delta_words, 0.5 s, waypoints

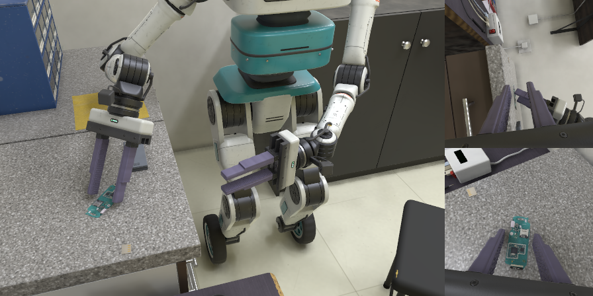R -246 560 610, -23 82 -53, -92 0 40, 52. L 10 546 626, -86 0 -50, 0 -100 0, 30. Camera 581, 0 59 81, 100 1 0

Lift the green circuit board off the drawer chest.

R left 1 down 4 near 1 L right 0
